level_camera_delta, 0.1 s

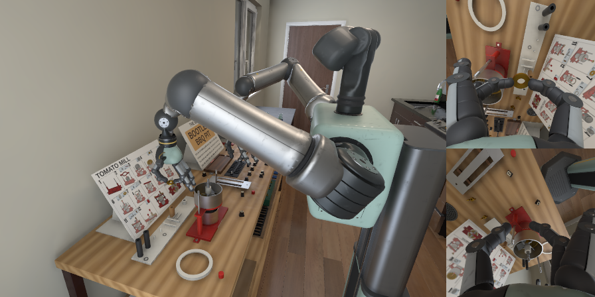R 58 422 992, 0 100 -1, 66 -1 -75, 30, tips 0 -25 145, 23 101 131, 0 22 146, -23 101 131. L -187 436 782, -1 100 0, -98 -1 21, 21, tips 0 21 129, 23 -86 142, 0 -18 130, -23 -78 145. Base. Camera 676, 0 36 93, 100 -1 0

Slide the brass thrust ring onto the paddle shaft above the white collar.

R499500500500500500501t500500500i500503497m500500500r500503497 L541502529500504499485t500496498i500500500m500506498r500500500 B500500500
